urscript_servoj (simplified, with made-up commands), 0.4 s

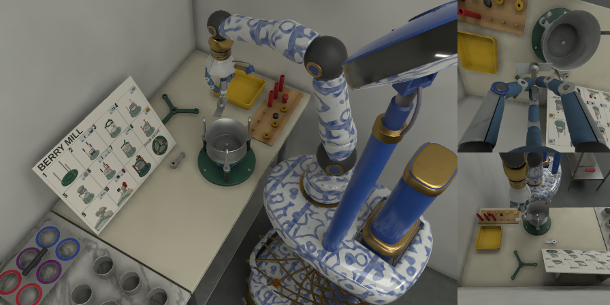R joints -27 11 -27 100 5 69 -84, 474 27 256, 2 0 -100, 12 99 0, 6, tips 0 -10 146, 10 6 146, -10 6 146. Torso joints 557. Base. Camera -151 711 1222, 38 -44 -82, -75 -66 1
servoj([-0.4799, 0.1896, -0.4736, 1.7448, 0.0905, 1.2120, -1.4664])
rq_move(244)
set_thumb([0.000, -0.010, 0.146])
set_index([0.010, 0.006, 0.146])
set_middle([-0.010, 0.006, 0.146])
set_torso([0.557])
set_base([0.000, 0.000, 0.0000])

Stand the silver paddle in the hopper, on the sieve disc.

servoj([-0.6215, 0.0134, -0.3975, 1.9237, 0.0024, 1.2032, -1.0650])
rq_move(255)
set_thumb([0.000, 0.002, 0.139])
set_index([-0.006, -0.004, 0.136])
set_middle([0.006, -0.003, 0.137])
set_base([0.000, 0.000, -0.0001])
